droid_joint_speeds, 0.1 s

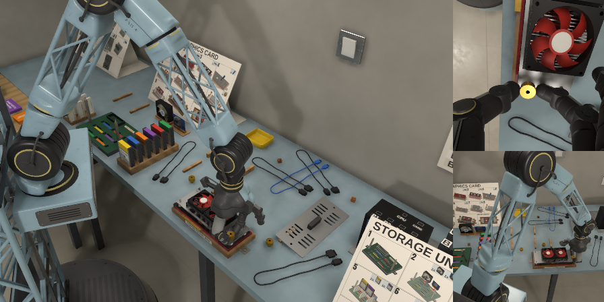R joints 13 25 -19 123 15 33 -74, 523 -258 71, 0 0 -100, 85 52 0, 20, tips 0 -24 176, 30 95 177, 0 20 178, -30 94 176. Torso joints 435. Base. Camera 275 -1038 983, 23 76 -61, 96 -28 0

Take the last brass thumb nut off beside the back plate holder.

[-0.40, 0.07, -0.48, 0.00, 0.37, 0.07, 1.39, 0.81, 0.000, -0.012, 0.000, 0.000, 0.000, 0.000, 0.000, 0.000, 0.000, 0.000, 0.000, 0.000, -0.002, 0.000, 0.000, 0.00]
